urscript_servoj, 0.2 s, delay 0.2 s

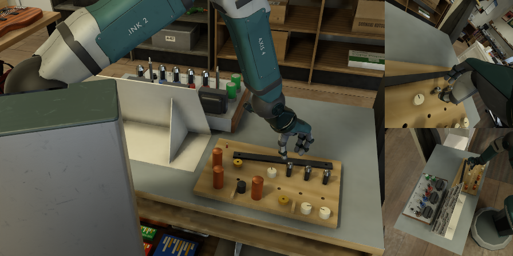R joints 74 55 105 -18 0, 231 -540 105, 0 0 -100, 28 -96 0, 34, tips 15 22 124, 24 71 126, 6 71 125. Torso joints 789. Base. Camera -492 -138 767, 80 -14 -59, -20 -98 -3
servoj([1.2910, 0.9636, 1.8403, -0.3090, -0.0009])
rq_move(165)
set_thumb([0.015, 0.022, 0.124])
set_index([0.024, 0.071, 0.126])
set_middle([0.006, 0.071, 0.125])
set_torso([0.789])
set_base([0.000, 0.000, 0.0000])

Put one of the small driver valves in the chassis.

servoj([1.2895, 1.0775, 1.7811, -0.3628, 0.0001])
rq_move(166)
set_thumb([0.015, 0.022, 0.125])
set_base([0.000, 0.000, 0.0004])
